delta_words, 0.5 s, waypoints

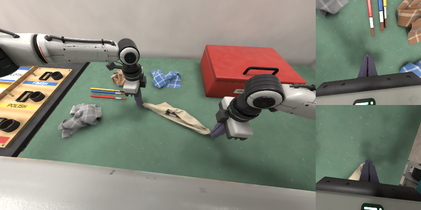R 236 444 170, 1 100 0, -11 0 -99, 2. L -93 442 334, 0 100 0, 11 0 99, 2. Base. Head 6 54. Camera 1268, 0 81 58, 100 0 0

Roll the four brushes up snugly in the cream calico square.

R right 1 up 12 away 2 tipaway 0 open 26 L right 0 close 2 B500500500
